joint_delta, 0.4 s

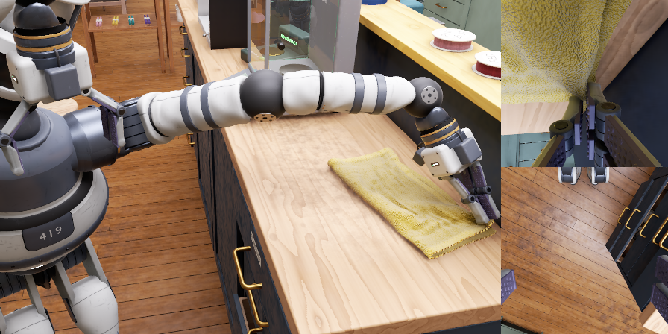R joints 165 8 92 76 -38 -109 78, 281 5 1127, 0 0 -100, 0 100 0, 120. L joints 139 23 -58 40 71 -58 -71, 595 591 939, 62 13 -77, 6 98 21, 2. Torso joints 384. Camera 885 -177 1469, -66 54 -52, 63 77 0

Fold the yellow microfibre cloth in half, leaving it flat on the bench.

L500499501504501503497520
